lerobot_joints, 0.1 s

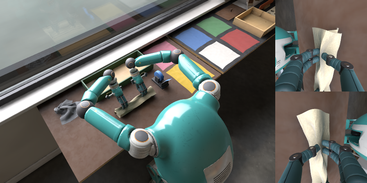R joints 109 42 -79 80 -62 99 62, 441 -62 58, -56 0 -83, -83 -1 56, 1, tips 0 -9 144, 12 9 146, -12 9 146. L joints 111 49 -84 85 -58 97 59, 438 103 62, -56 -1 -83, 83 0 -56, 2, tips 0 9 143, 12 -10 146, -12 -11 146. Torso joints 369. Base. Camera -169 425 1119, 49 -35 -80, -61 -80 -2
{"right_j1.pos": 108.7, "right_j2.pos": 41.9, "right_j3.pos": -78.7, "right_j4.pos": 79.8, "right_j5.pos": -61.6, "right_j6.pos": 99.1, "right_j7.pos": 61.8, "right_grip.pos": 1, "right_thumb_x.pos": 0.0, "right_thumb_y.pos": -9.0, "right_thumb_z.pos": 144.0, "right_index_x.pos": 11.5, "right_index_y.pos": 9.1, "right_index_z.pos": 146.2, "right_middle_x.pos": -11.5, "right_middle_y.pos": 9.2, "right_middle_z.pos": 145.9, "left_j1.pos": 110.5, "left_j2.pos": 49.1, "left_j3.pos": -83.5, "left_j4.pos": 84.5, "left_j5.pos": -58.2, "left_j6.pos": 96.8, "left_j7.pos": 58.7, "left_grip.pos": 2, "left_thumb_x.pos": 0.0, "left_thumb_y.pos": 8.7, "left_thumb_z.pos": 143.2, "left_index_x.pos": 11.5, "left_index_y.pos": -10.0, "left_index_z.pos": 146.3, "left_middle_x.pos": -11.5, "left_middle_y.pos": -10.6, "left_middle_z.pos": 146.2, "t1.pos": 369.3, "forward.pos": 0.0, "left.pos": 0.0, "turn_left.pos": 0.0}

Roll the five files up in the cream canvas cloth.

{"right_j1.pos": 108.6, "right_j2.pos": 40.1, "right_j3.pos": -78.8, "right_j4.pos": 75.0, "right_j5.pos": -60.9, "right_j6.pos": 101.2, "right_j7.pos": 59.3, "right_grip.pos": 0, "right_thumb_x.pos": 0.0, "right_thumb_y.pos": 2.3, "right_thumb_z.pos": 139.0, "right_index_x.pos": 11.5, "right_index_y.pos": -1.2, "right_index_z.pos": 141.8, "right_middle_x.pos": -11.5, "right_middle_y.pos": -0.8, "right_middle_z.pos": 141.6, "left_j1.pos": 110.1, "left_j2.pos": 47.2, "left_j3.pos": -83.7, "left_j4.pos": 79.7, "left_j5.pos": -57.6, "left_j6.pos": 99.0, "left_j7.pos": 56.2, "left_grip.pos": 0, "left_thumb_x.pos": 0.0, "left_thumb_y.pos": -1.0, "left_thumb_z.pos": 138.5, "left_index_x.pos": 11.5, "left_index_y.pos": -0.3, "left_index_z.pos": 141.9, "left_middle_x.pos": -11.5, "left_middle_y.pos": -0.4, "left_middle_z.pos": 141.9, "t1.pos": 369.3, "forward.pos": -0.1, "left.pos": 0.0, "turn_left.pos": 0.0}
